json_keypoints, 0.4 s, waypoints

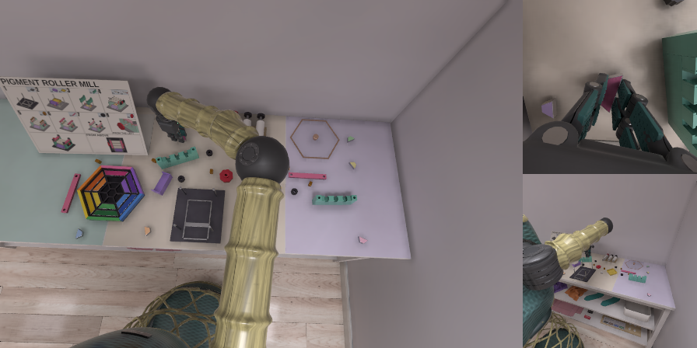R 829 162 34, 1 0 -100, -100 4 -1, 18. Base. Camera 364 -211 1000, 36 2 -93, 18 -98 5
{"arm": {"points": [828.3, 162.3, 154.0, 848.0, 161.4, 34.1, 810.0, 162.8, 33.9]}, "base": [0.0, 0.0, 0.000]}

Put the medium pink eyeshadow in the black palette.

{"arm": {"points": [826.1, 163.5, 191.4, 840.0, 167.2, 71.5, 812.4, 160.9, 71.4]}}
